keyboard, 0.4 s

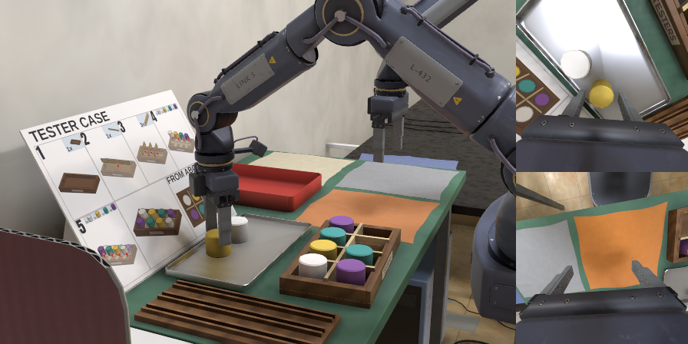R 275 344 1310, 0 100 0, -50 0 -87, 110. L -80 426 1060, 0 100 0, 40 0 -92, 61. Base. Camera 472, -1 28 96, 100 2 0

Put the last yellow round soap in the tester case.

L> f3 x22
